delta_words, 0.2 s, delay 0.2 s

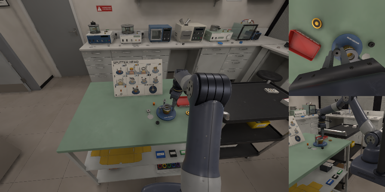R 211 554 572, 1 100 0, -54 1 -84, 24. Base. Head 3 40. Camera 649, 0 65 76, 100 0 0

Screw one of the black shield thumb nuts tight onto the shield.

R left 1 cw 41 open 15 B500500500
